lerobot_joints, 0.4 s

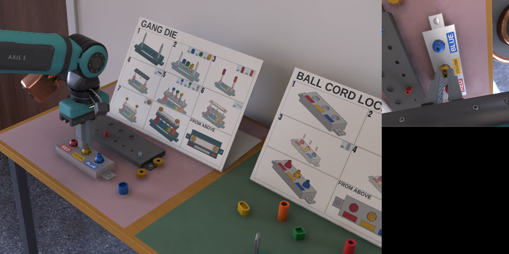R joints 16 -9 120 0 72 -89, 515 -130 53, -5 2 -100, -96 29 5, 9. Camera -413 -825 837, 77 35 -54, 43 -90 3
{"j1.pos": 16.1, "j2.pos": -8.6, "j3.pos": 120.0, "j4.pos": 0.3, "j5.pos": 71.5, "j6.pos": -89.4, "grip.pos": 9}

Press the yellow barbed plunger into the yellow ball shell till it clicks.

{"j1.pos": 16.0, "j2.pos": -2.9, "j3.pos": 115.3, "j4.pos": 0.1, "j5.pos": 83.8, "j6.pos": -89.3, "grip.pos": 0}
